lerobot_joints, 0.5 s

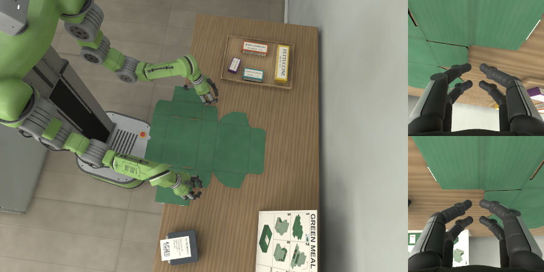R joints 4 -2 45 73 39 -103 -71, 635 -209 850, 51 8 -86, -16 99 0, 13, tips 18 -14 147, 18 14 147, -18 14 147, -18 -14 147. L joints 5 -6 36 91 39 -113 -42, 579 235 844, 48 2 -88, -24 96 -11, 14, tips 19 14 147, 18 -17 147, -18 -14 146, -18 14 146. Torso joints 647. Base. Camera 713 -398 2089, -9 33 -94, 96 29 1
{"right_j1.pos": 4.3, "right_j2.pos": -2.2, "right_j3.pos": 45.1, "right_j4.pos": 72.8, "right_j5.pos": 38.9, "right_j6.pos": -102.6, "right_j7.pos": -70.5, "right_grip.pos": 10, "right_thumb_x.pos": 18.3, "right_thumb_y.pos": -14.4, "right_thumb_z.pos": 146.6, "right_index_x.pos": 18.4, "right_index_y.pos": 14.2, "right_index_z.pos": 146.8, "right_middle_x.pos": -18.4, "right_middle_y.pos": 13.9, "right_middle_z.pos": 146.9, "right_ring_x.pos": -18.4, "right_ring_y.pos": -13.9, "right_ring_z.pos": 146.9, "left_j1.pos": 5.2, "left_j2.pos": -6.0, "left_j3.pos": 36.1, "left_j4.pos": 91.1, "left_j5.pos": 38.8, "left_j6.pos": -113.1, "left_j7.pos": -42.1, "left_grip.pos": 11, "left_thumb_x.pos": 19.1, "left_thumb_y.pos": 13.6, "left_thumb_z.pos": 146.7, "left_index_x.pos": 18.4, "left_index_y.pos": -16.5, "left_index_z.pos": 147.5, "left_middle_x.pos": -18.4, "left_middle_y.pos": -13.8, "left_middle_z.pos": 146.2, "left_ring_x.pos": -18.4, "left_ring_y.pos": 13.8, "left_ring_z.pos": 146.2, "t1.pos": 647.4, "forward.pos": 0.0, "left.pos": 0.0, "turn_left.pos": 0.0}

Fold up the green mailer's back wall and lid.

{"right_j1.pos": -2.6, "right_j2.pos": -11.0, "right_j3.pos": 54.6, "right_j4.pos": 76.1, "right_j5.pos": 42.7, "right_j6.pos": -118.4, "right_j7.pos": -56.4, "right_grip.pos": 10, "right_thumb_x.pos": 18.4, "right_thumb_y.pos": -14.0, "right_thumb_z.pos": 146.8, "right_index_x.pos": 18.4, "right_index_y.pos": 14.1, "right_index_z.pos": 146.9, "right_middle_x.pos": -18.4, "right_middle_y.pos": 13.6, "right_middle_z.pos": 147.1, "right_ring_x.pos": -18.4, "right_ring_y.pos": -13.6, "right_ring_z.pos": 147.1, "left_j1.pos": 15.6, "left_j2.pos": 2.2, "left_j3.pos": 42.2, "left_j4.pos": 72.5, "left_j5.pos": 65.6, "left_j6.pos": -123.2, "left_j7.pos": -20.5, "left_grip.pos": 9, "left_thumb_x.pos": 18.9, "left_thumb_y.pos": 13.3, "left_thumb_z.pos": 146.7, "left_index_x.pos": 18.4, "left_index_y.pos": -14.3, "left_index_z.pos": 146.4, "left_middle_x.pos": -18.4, "left_middle_y.pos": -14.1, "left_middle_z.pos": 146.3, "left_ring_x.pos": -18.4, "left_ring_y.pos": 14.1, "left_ring_z.pos": 146.3, "t1.pos": 647.6, "forward.pos": 0.0, "left.pos": 0.0, "turn_left.pos": 0.0}
